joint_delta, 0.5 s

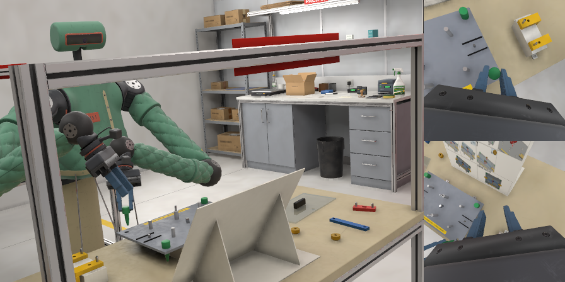R joints 32 59 -14 111 -108 85 -3, 769 -464 273, 46 28 -84, 53 -85 1, 40. L joints 50 5 -71 115 -149 92 42, 571 -295 142, 38 -41 -83, -73 -68 0, 24. Torso joints 755. Base. Camera 1702 -1302 616, -59 78 -18, 81 59 -8

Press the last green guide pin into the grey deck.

L496497494495494489497476 B500500500
